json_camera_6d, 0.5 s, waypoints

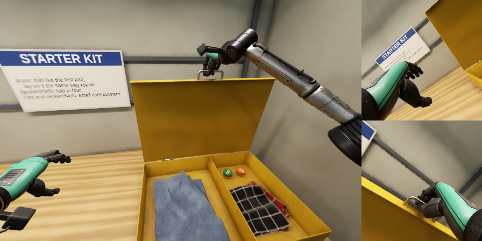R 116 -204 573, -11 47 88, -13 -88 45, 0, tips 16 45 122, 25 49 124, 5 49 123, -12 49 122, -27 57 109. L -363 164 396, -6 46 89, 7 89 -46, 69, tips 15 -5 124, 22 -89 125, 4 -89 125, -13 -90 122, -28 -91 108. Base. Head -10 24. Camera 1488, 0 -91 -42
{"right": {"position": [0.116, -0.204, 0.573], "rotation": [-0.985, 0.067, -0.156, -0.132, -0.881, 0.454], "gripper": 0.000, "thumb": [0.016, 0.045, 0.122], "index": [0.025, 0.049, 0.124], "middle": [0.005, 0.049, 0.123], "ring": [-0.012, 0.049, 0.122], "little": [-0.027, 0.057, 0.109]}, "left": {"position": [-0.363, 0.164, 0.396], "rotation": [0.996, -0.030, 0.085, 0.065, 0.888, -0.456], "gripper": 0.069, "thumb": [0.015, -0.005, 0.124], "index": [0.022, -0.089, 0.125], "middle": [0.004, -0.089, 0.125], "ring": [-0.013, -0.090, 0.122], "little": [-0.028, -0.091, 0.108]}, "base": [0.000, 0.000, 0.000], "head": [-0.175, 0.420]}

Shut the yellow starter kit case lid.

{"right": {"position": [0.129, -0.162, 0.507], "rotation": [-0.985, 0.066, -0.158, -0.127, -0.899, 0.419], "gripper": 0.000, "thumb": [0.020, 0.071, 0.109], "index": [0.019, 0.036, 0.117], "middle": [0.005, 0.045, 0.121], "ring": [-0.012, 0.048, 0.122], "little": [-0.027, 0.055, 0.108]}, "left": {"position": [-0.363, 0.164, 0.395], "rotation": [0.996, -0.029, 0.085, 0.065, 0.888, -0.455], "gripper": 0.070, "thumb": [0.015, -0.005, 0.124], "index": [0.021, -0.090, 0.125], "middle": [0.004, -0.089, 0.125], "ring": [-0.013, -0.089, 0.122], "little": [-0.028, -0.091, 0.108]}, "base": [0.000, 0.000, 0.000], "head": [-0.174, 0.421]}
